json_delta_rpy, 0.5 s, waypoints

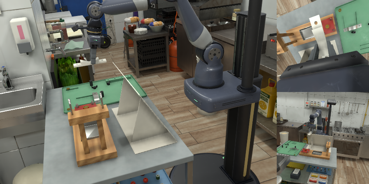R 634 -46 1181, 21 -1 -98, -1 -100 1, 29. Base. Camera 722 1129 1556, -22 -87 -43, -96 28 -8

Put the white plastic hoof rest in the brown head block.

{"arm": {"position": {"x": 37.7, "y": 186.4, "z": -1.5}, "rotation": {"roll": 0.3, "pitch": -0.1, "yaw": 0.1}, "grip": 0.21}}
